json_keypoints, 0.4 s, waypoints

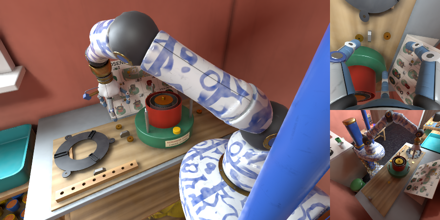R 569 247 929, 14 -11 -98, 93 -33 17, 109, tips 0 -68 147, 51 30 147, -51 29 147. Base. Camera -107 336 1366, 73 -36 -58, -46 -89 -3
{"arm": {"points": [552.3, 259.8, 1047.5, 509.1, 268.3, 918.7, 628.4, 225.3, 940.0], "thumb": [0.0, -68.2, 147.0], "index": [51.4, 29.9, 146.9], "middle": [-51.2, 29.5, 146.9]}, "base": [0.0, 0.0, 0.000]}

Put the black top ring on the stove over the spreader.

{"arm": {"points": [559.3, 358.5, 1001.8, 542.3, 366.1, 873.2, 625.5, 317.1, 898.0], "thumb": [0.0, -53.7, 147.0], "index": [39.2, 22.4, 146.9], "middle": [-38.6, 22.1, 146.9]}, "base": [0.0, 0.1, 0.000]}
